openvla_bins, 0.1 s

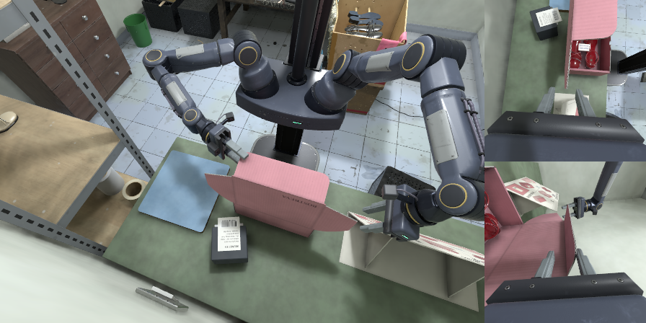R 5 -5 740, 72 58 -39, -5 -52 -85, 42. L 315 145 628, -34 36 87, 36 -81 47, 40. Base. Camera 933, -5 -52 -85

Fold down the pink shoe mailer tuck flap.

124 124 126 142 132 125 117 128 128 128 128 128 128 93 128 128 128
